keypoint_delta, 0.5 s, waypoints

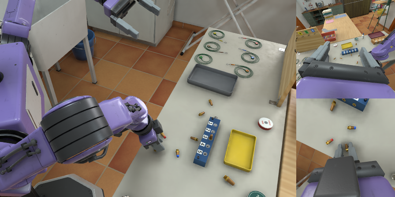R 46 752 505, 42 90 8, 19 0 -98, 20. L -3 394 694, 80 32 -51, -60 32 -73, 94. Camera 786, 1 72 69, 100 -1 0

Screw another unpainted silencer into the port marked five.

R509519498495499506500499507 L500500500500500500500500500
